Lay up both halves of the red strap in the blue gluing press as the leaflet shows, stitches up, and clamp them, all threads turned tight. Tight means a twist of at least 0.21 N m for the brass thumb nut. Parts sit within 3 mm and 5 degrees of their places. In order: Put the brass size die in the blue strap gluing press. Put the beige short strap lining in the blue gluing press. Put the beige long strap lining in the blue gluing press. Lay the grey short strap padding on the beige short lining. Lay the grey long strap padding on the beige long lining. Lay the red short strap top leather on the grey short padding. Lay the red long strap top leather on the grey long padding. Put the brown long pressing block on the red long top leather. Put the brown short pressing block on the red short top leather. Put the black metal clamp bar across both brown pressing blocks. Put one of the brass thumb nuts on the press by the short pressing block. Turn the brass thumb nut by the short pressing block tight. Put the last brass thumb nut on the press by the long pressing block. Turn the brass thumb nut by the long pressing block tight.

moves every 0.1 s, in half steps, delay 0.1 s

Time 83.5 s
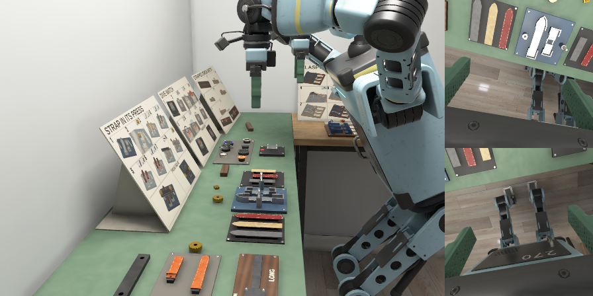C517 R562550593501600500510500600110e560510669 L520550504500600500509500600110e582502459

hold
B500502500
B501506500
B502513500
B504519500
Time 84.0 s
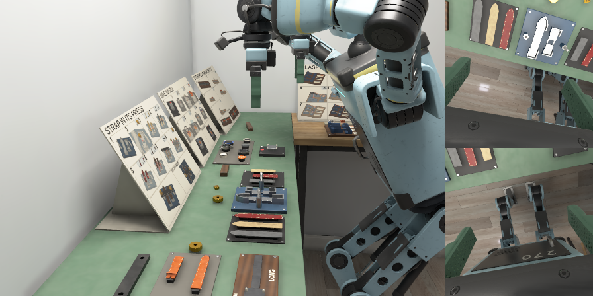C517 R561550592501600500510500600110e559510668 L520550503500600500509500600110e582502458

B505524500
B505529500
B505532500
B506534500
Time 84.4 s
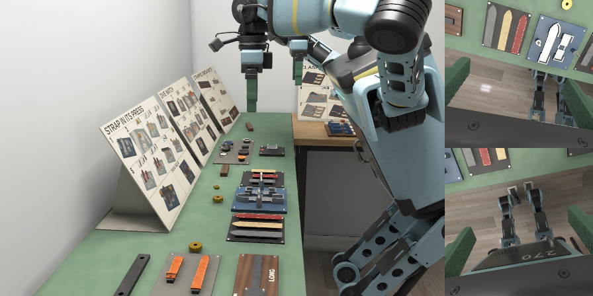C517 R558550581501600500510500600110e557510659 L516550491500600500509500600110e579502448

B506535500
B506534500
B506533501
B506530501
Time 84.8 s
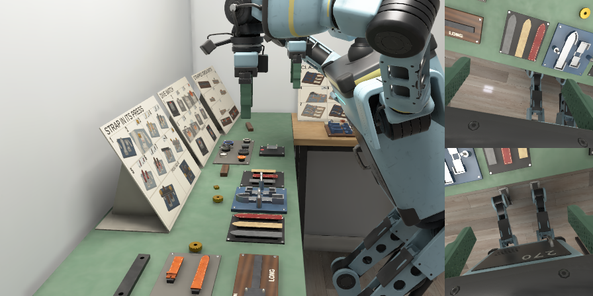C517 R554550565501600500510500600110e553510644 L512550476500600500509500600110e575502434

B505526500
B504522500
B503516500
B502510500
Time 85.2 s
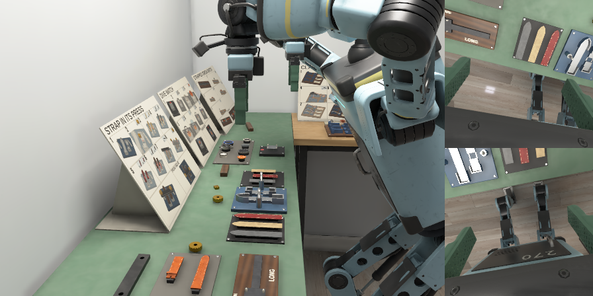C517 R551550554501600500510500600110e549510632 L509551465500600501509499600110e572502422

hold
hold
hold
hold
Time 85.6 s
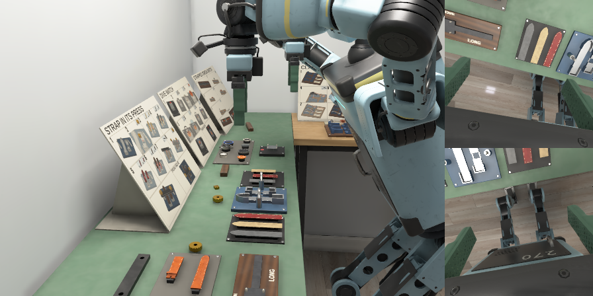C517 R550550553501600500510500600110e548510630 L509550464500600500509500600110e571502419

L500500496
L501500489500498500500
L503500486502494501500
L505500480501492503500e516502490
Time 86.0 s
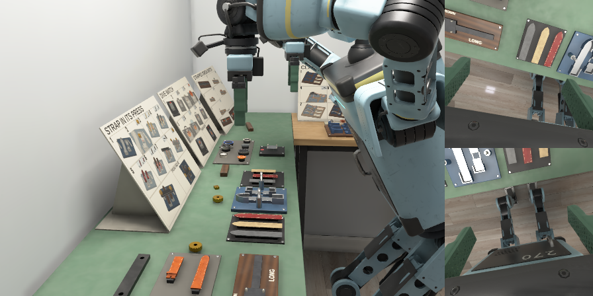C517 R550550553501600500510500600110e548510630 L509550463500600501508499600110e572502419

L506500474501492503500e521500490
L506502470501490503500e522504487
L508504466501488503500e524510483
L511506461502488501500e528512480
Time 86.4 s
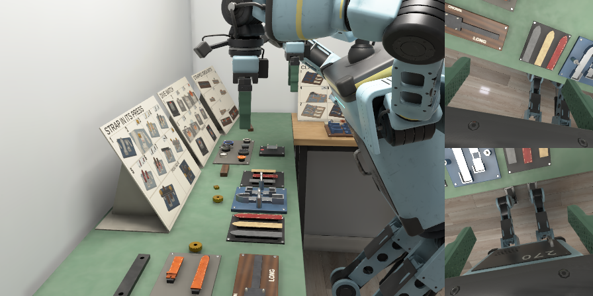C517 R550550553501600500510500600110e548510630 L510551457498600501501499600110e576503416

L514506458502486501500e531514478
L515508456504484502500e532516476
L516512454505484503500e535520475
L518516455505484503500e536524473
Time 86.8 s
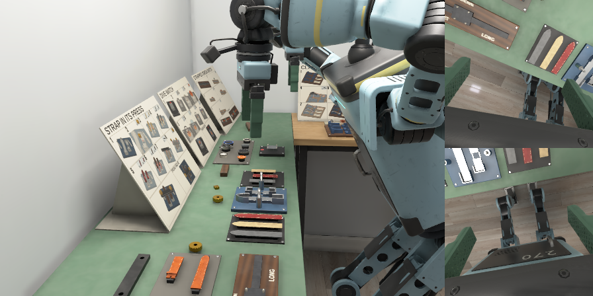C517 R550550553501600500510500600110e548510630 L513552448497600504490496599110e582506411

L520522456506484501500e536528473
L519526458506484501500e533532474
L520530461509484500500e533538474
L521532468509486500500e531542473
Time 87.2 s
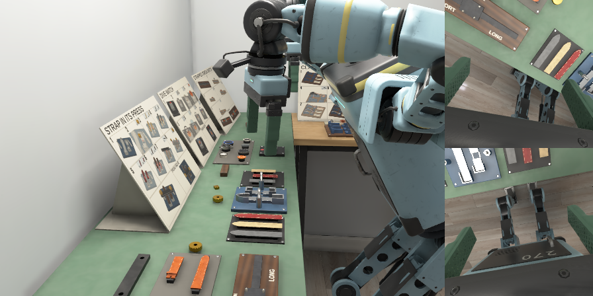C517 R550550553501600500510500600110e548510630 L517558438495599509478490597110e590513405

L520538474510486498500e524546474
L517542479512488499500e523548476
L515546487513490497500e518552478
L513546496513492497500e511556479
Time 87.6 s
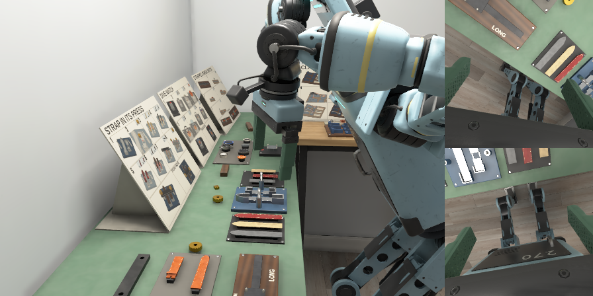C517 R550550553501600500510500600110e548510630 L521566433494598517469482593110e596523399

L509550504513494497500e505556480
L506550514513498497500e499556484
L504550524513500497500e491558487
L500548531511502496500e483558489
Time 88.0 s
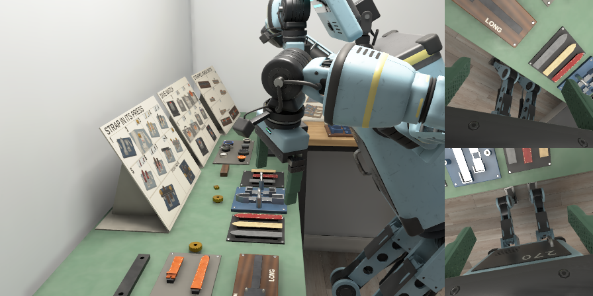C517 R550550553501600500510500600110e548510630 L523577435495596526465474590110e598535395

L498544539511504496500e477552493
L497542546509508496500e471550495
L496536552508510497500e463548497
L496534556505510498500e462540501
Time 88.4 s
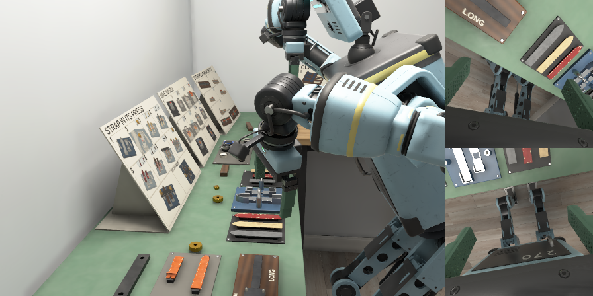C517 R550549553501600500510500600110e548510630 L523586444499594533469468589110e593547393

L495528558503512499500
L495524560503514499500
Re500500500 L496522561501516498500e451522509
L498518557498516499500e453510510
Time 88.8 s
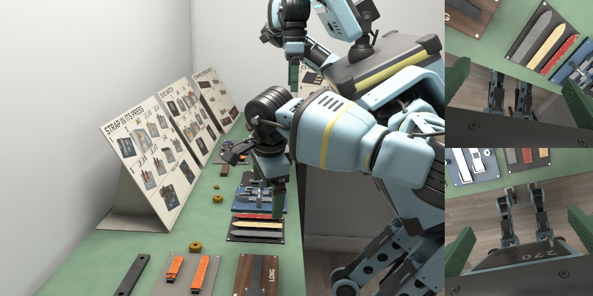C517 R550550553501600500510500600110e548510630 L522592457504593536477466591110e584555394

L500516563495518502500e446504513
L502514559495516502500e447500516
L502510550492514503500e455494513
L504506542491516504500e455488518
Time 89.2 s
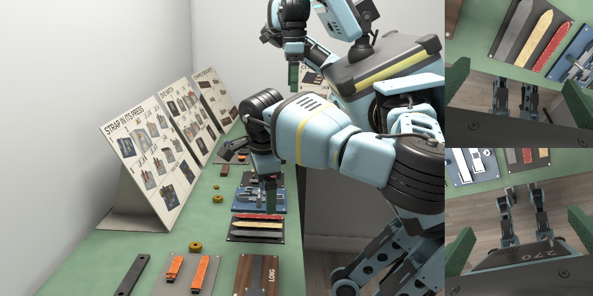C517 R550550553501600500510500600110e548510630 L522596469507595531488470595110e573557397

L504506538489514504500e458484517
L505506534489514504500e462480517
L504504529489512504500e464478518
L504504522487510503500e466476519
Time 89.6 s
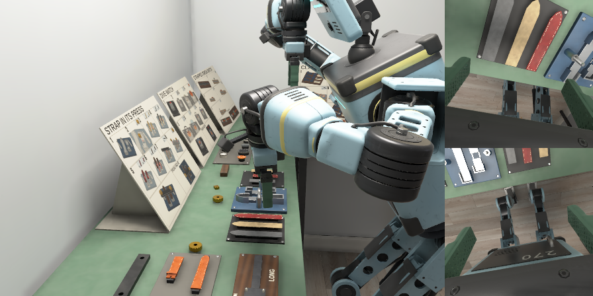C517 R550549553501600500510500600110e548510630 L523597477507597523500477597110e564553401

L506504519487510504500e470474516
L504500513488510505500e475474514
Re501498498 L504502509488508505500e481474515
L504502506489506504500e484474514
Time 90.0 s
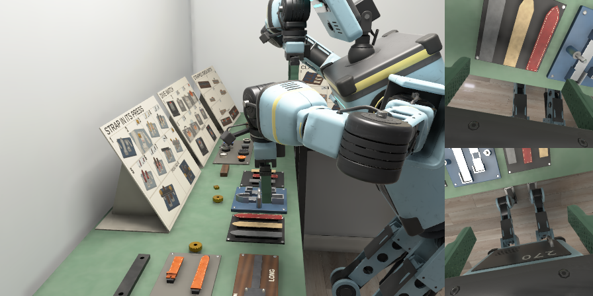C517 R550549553501600500510500600110e548510630 L524597481505599513507487599110e557548405

L502502505489506504500
L501500503491506504500e489476513
L502500501492504503500
L502498501492502503500
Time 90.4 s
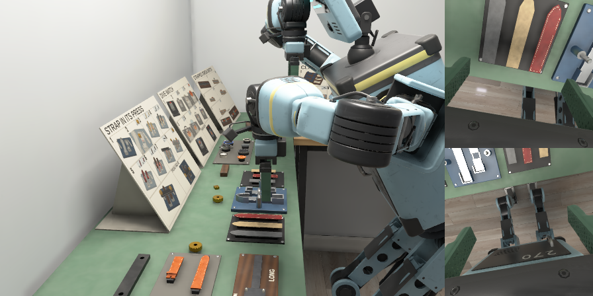C517 R550550553501600500510500600110e549510630 L525598482502600505512495599110e554543408

L502500501494502504500e494484508
L500500500496502503500
L500500500497502501500
hold
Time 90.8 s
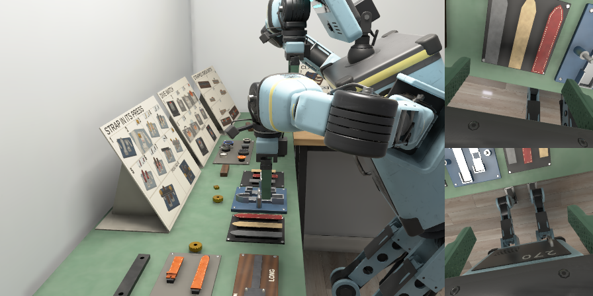C517 R550550553501600500510500600110e549510630 L525598482501600501513499599110e553540409

hold
R475522496501514503460 L502528501498500499460
R447548494502530505460 L504556502498500499460
R428566491501538507460 L502568501501500498460e491518504
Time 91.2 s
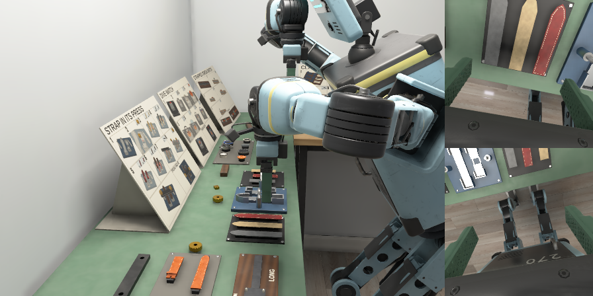C517 R547553553499600500517500599098e548511630 L525602482501600499514501599099e552540410

R422570490501542507460 L500560500500500500460e493518501
R420574491503546508460 L500534500500500500460e496512500
R418574490504546509469 L501512498500500500472
R418574490504546509500
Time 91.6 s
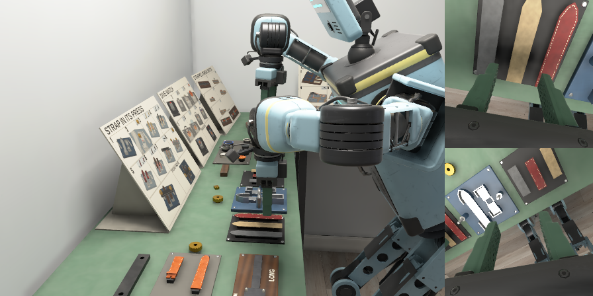C517 R530569551495600504548499588040e544516627 L526612482502600499514500599041e550544410

R417576492505546507500 L500500500
R419576493505546507500
R419576493505546507500e478528455
R420574491505546507500
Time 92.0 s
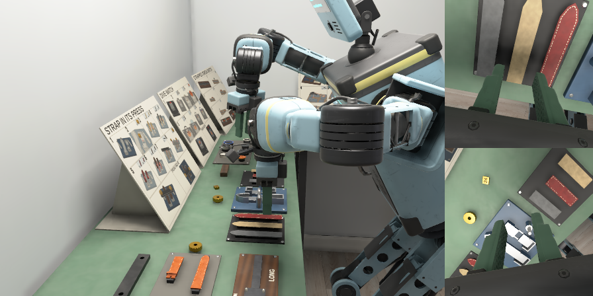C517 R512585549493599511575498566031e538522619 L525612482501600499514500599035e550544410

R421574492508544506500
R434582494507538504500
R449586495504530504500
R469582496503518504500
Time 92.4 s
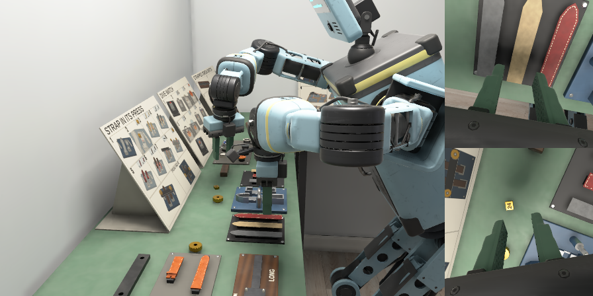C517 R497602548494598518591498541031e533531608 L525612482501600499514500599035e550544410

R486570497501508503500e491534482
R496542500
hold
hold
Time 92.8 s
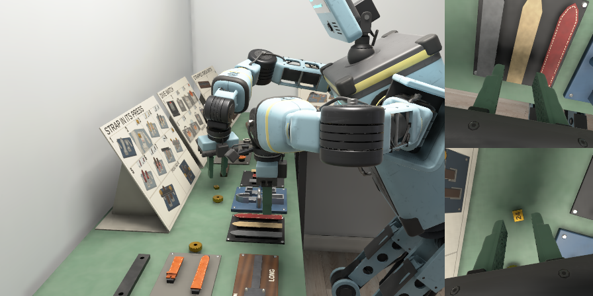C517 R494614548494598519594499535031e531539604 L525612482501600499514500599035e550544410

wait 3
R499500497
L498500499
hold
hold
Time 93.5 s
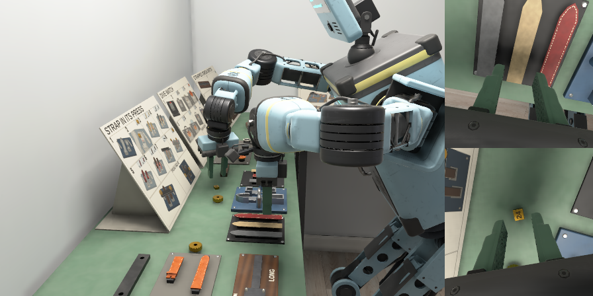C517 R494614547493598519593499535031e531539604 L525612482501600499514500599035e550544410

hold
R499500502500472500500
R499500502500442500500
R499500502500424500500
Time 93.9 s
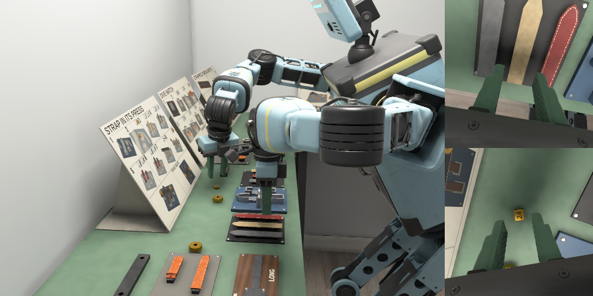C517 R493614548491598518587499549031e531539605 L525612482501600499514500599035e550544410

R499500502500414500500e504496533
R499502502500408500500
R501500503500408500500e504498540
R502502501498408499500
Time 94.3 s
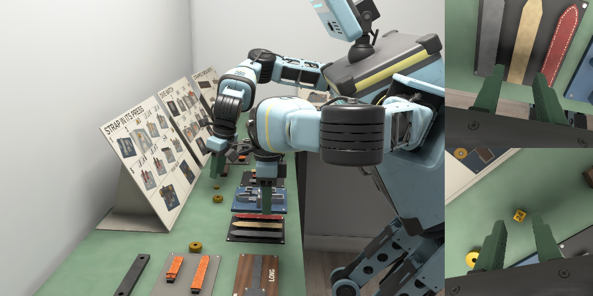C517 R493615548482598509540499592031e531539612 L525612482501600499514500599035e550544410

R502500501497410501500
R502502501500420500500e505508534
R502500501500436500500
R503500499500462500500 L501500498
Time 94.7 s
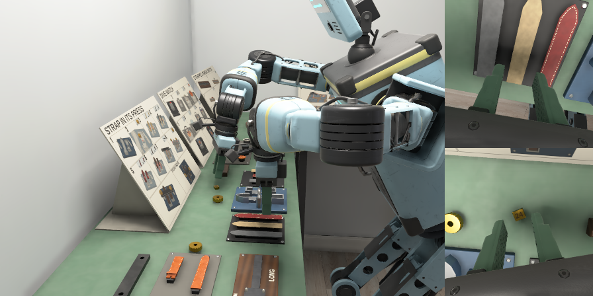C517 R494615548480598495478500598031e532541620 L525612482501600499514500599035e550544410

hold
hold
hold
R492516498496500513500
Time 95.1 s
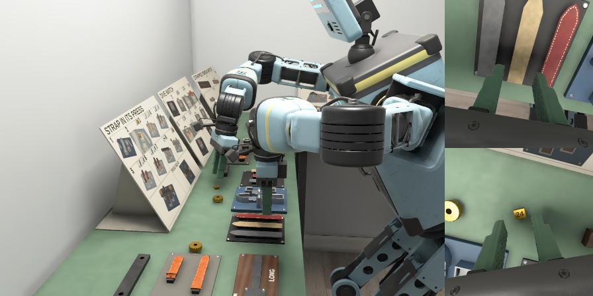C517 R494615548481598493468500595031e533541622 L525612482501600499514500599035e551545410

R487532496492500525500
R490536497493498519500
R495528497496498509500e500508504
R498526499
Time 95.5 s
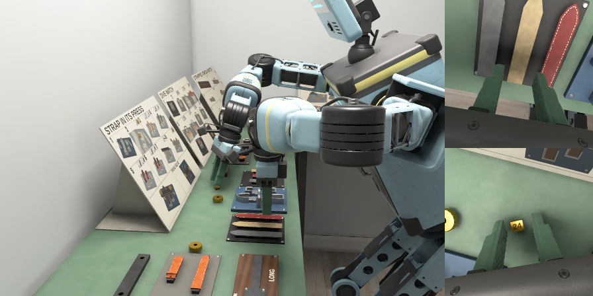C517 R492621547469594488467501594031e533544624 L525612482501600499514500599035e551545410

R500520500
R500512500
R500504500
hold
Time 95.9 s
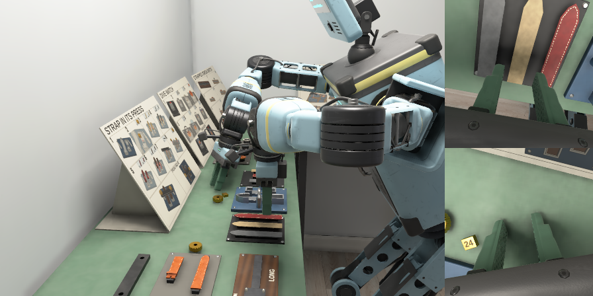C517 R492624547468594488467501594031e533546624 L525612482501600499514500599035e551544410

hold
R507484490502498496500
R513468478504494493500
R523464458505490489500
R535468444505486485500
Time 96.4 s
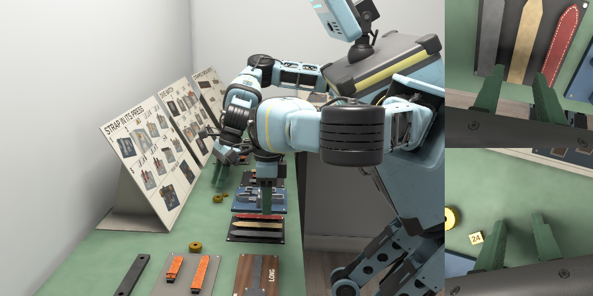C517 R493621545471595489465500594031e532544622 L525612482501600499514500599035e551544410

R533474447504486487500
R525480459505490489500
R513490478
R505496494501498498500
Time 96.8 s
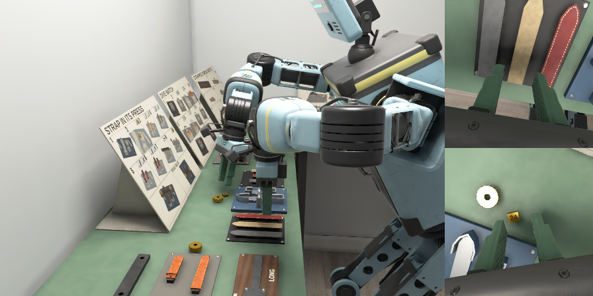C517 R500615534481598490456500590031e531542613 L525612482501600499514500599035e551544410

hold
hold
R491518496494502513500e501498503
R486534493489502521500
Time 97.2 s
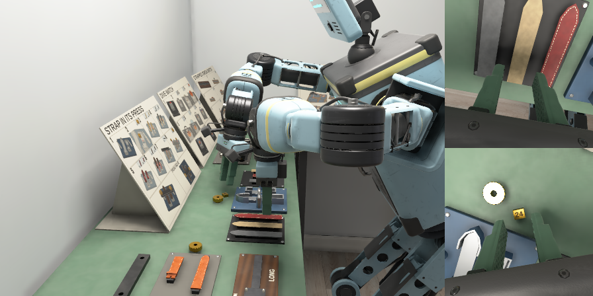C517 R501615534482598491455500590031e531542612 L525612482501600499514500599035e551544410

R491534496491500518500
R496528498496500509500
R498526499
R500522500
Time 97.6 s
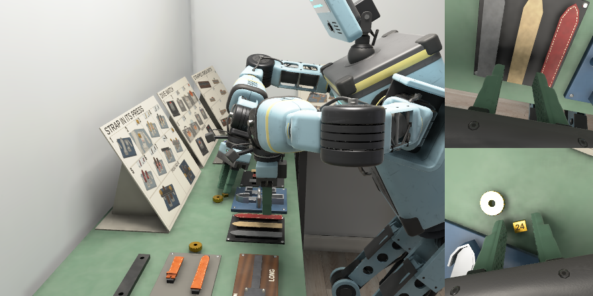C517 R499621533470594485456500590031e531544613 L525612482501600499514500599035e551544410

R500512500
hold
hold
R500500500500500500469
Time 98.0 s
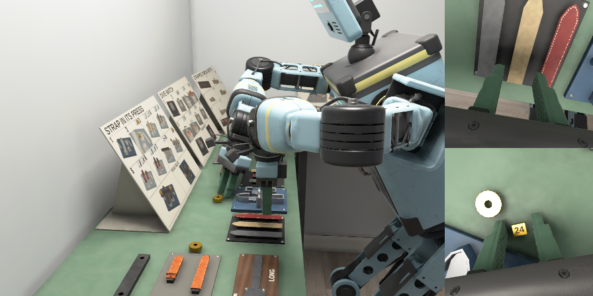C517 R499624533470594485456500590031e530546613 L525612482501600499514500599035e551544410

hold
hold
hold
R502496501
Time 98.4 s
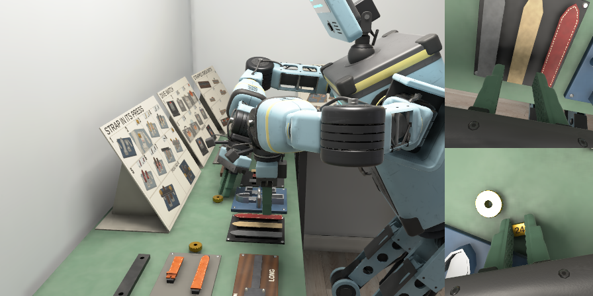C517 R499624533470594485456500590015e530546613 L525612482501600499514500599035e551544410

R506472501500504500500
R514448498502510496500e505462498
R546448494504530488500e504456479
R580462488504552482500e504466464
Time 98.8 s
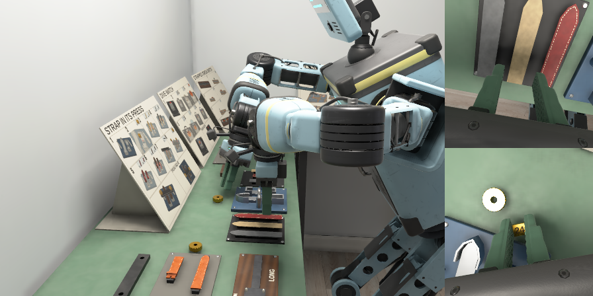C517 R501617533471595488462500593015e531542613 L525612482501600499514500599035e551544410

R596478488506562479500e502476461
R596490488504562478500e500490460
R570512490502546483500e497504474
R543534495499528488500e496518482
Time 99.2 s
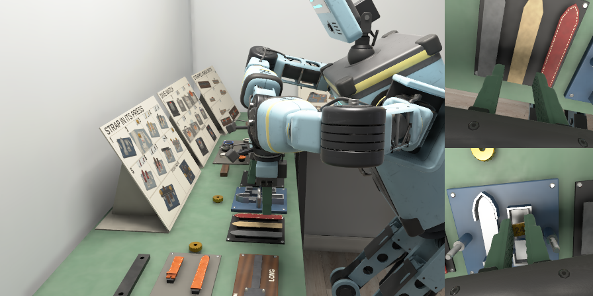C517 R521613530483599501505500600015e531536605 L525612482501600499514500599035e551545410

R520528496498512495500
hold
R500498500500500500500
hold
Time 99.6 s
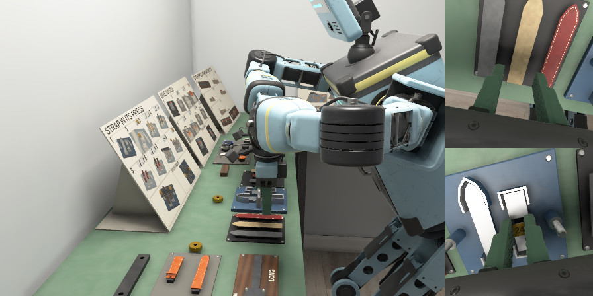C517 R525618529487599502513500599015e531539603 L525612482501600499514500599035e550544410

R497502501
R497508501
R499512502
R499512502
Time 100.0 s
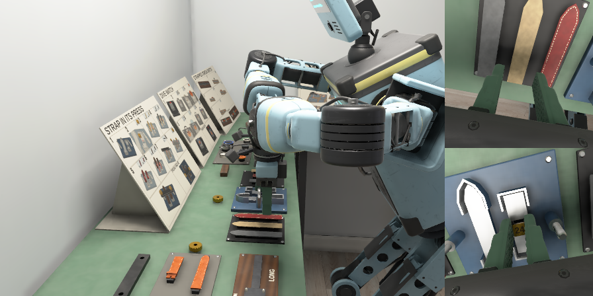C517 R524619529487599502513500599015e531539603 L525612482501600499514500599035e551544410

R500508500
R498504499501500503500
R497502501502500505500
R498502499502500514500
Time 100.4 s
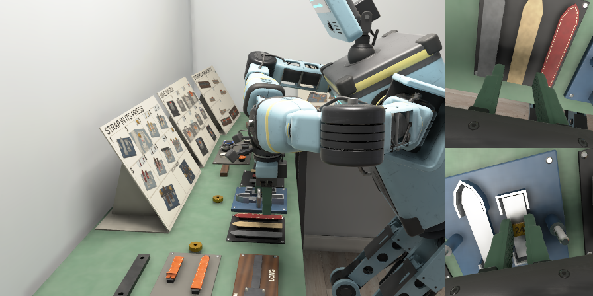C517 R524620530486599502513500599015e530540602 L525612482501600499514500599035e551544410

R498502499502500523500
R498502499503500526500
R500500500503502521500
R500500500503500513500
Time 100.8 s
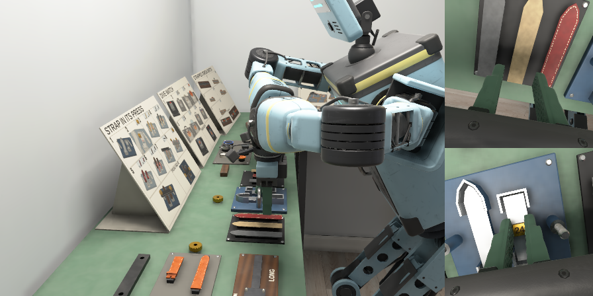C517 R524620529470595504513500599015e531538599 L525612482501600499514500599035e551544410

hold
hold
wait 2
R500500500500500500510
hold
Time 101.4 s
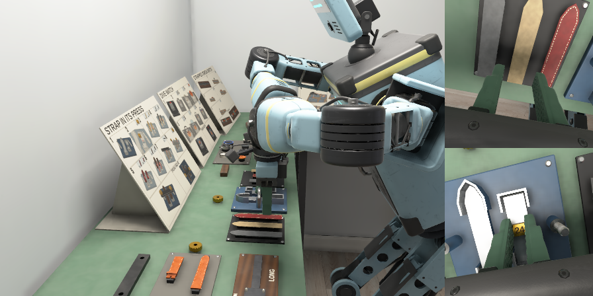C517 R524620530467594505513500599015e531537597 L525612482501600499514500599035e551544410

hold
hold
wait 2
R500472500500500500510
R500442500e510460512
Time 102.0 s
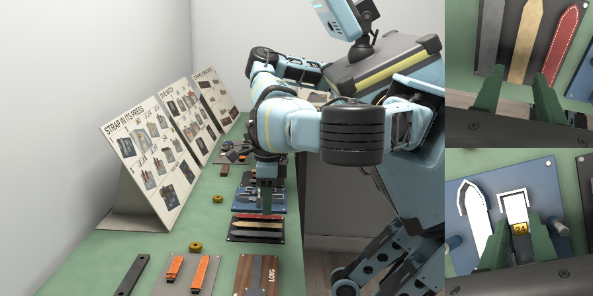C517 R524620530467594505513500599025e531537597 L525612482501600499514500599035e551544410

R501420503e515448514
R504416511
R513442540499500493500
R521480571497502483500
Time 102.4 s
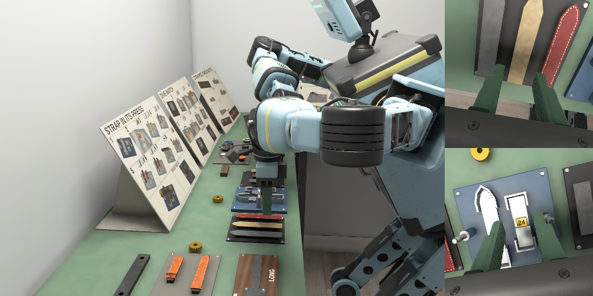C517 R524605530467594505513500599035e534527601 L525612482501600499514500599035e551545410

R525508589496502480500
R528522592498500481500e512514596
R530526591499500479500e519516597
R531526589497500479500e525522598
